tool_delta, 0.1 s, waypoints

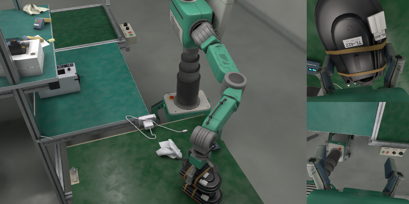R -296 720 1802, 0 100 0, -19 0 98, 116. L 168 1009 717, 0 100 1, -69 1 -72, 104. Base. Camera 1070, -1 65 76, 100 1 0

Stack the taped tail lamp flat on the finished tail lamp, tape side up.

R500501500500500500500 L508503501499501500481 B500500500
